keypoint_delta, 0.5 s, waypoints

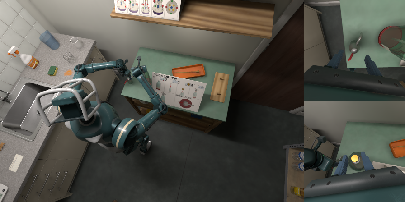R -230 1056 674, -5 77 64, 100 0 8, 40. L -388 1216 693, 0 100 0, 85 0 -53, 66. Base. Camera 1331, -12 93 34, 99 13 0

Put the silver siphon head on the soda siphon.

R500461484457498499543498505 L498501500502499499503500500 B500500500
